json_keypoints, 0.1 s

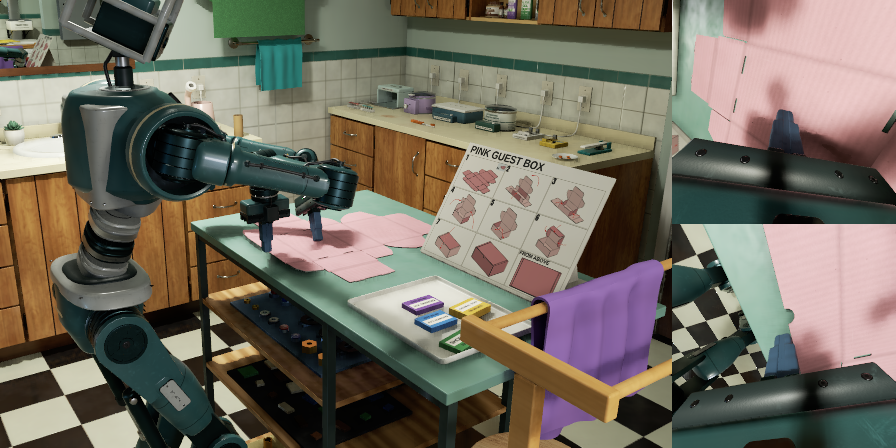R 338 -15 32, 1 0 -100, 100 -6 1, 0. L 504 14 17, -18 -54 -82, -7 84 -54, 0. Base. Camera -438 -1459 641, 53 78 -32, 83 -56 0
{"right": {"points": [336.3, -14.4, 152.2, 327.7, -14.3, 32.0, 347.6, -15.6, 32.3]}, "left": {"points": [526.6, 79.4, 115.1, 503.7, 22.7, 11.4, 505.1, 5.9, 22.2]}, "base": [0.0, 0.0, 0.000]}

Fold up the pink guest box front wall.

{"right": {"points": [337.6, -14.2, 135.2, 329.1, -14.1, 15.0, 349.0, -15.3, 15.3]}, "left": {"points": [524.6, 78.3, 108.2, 500.1, 22.5, 4.3, 501.6, 5.6, 15.0]}, "base": [-0.2, 0.0, 0.000]}
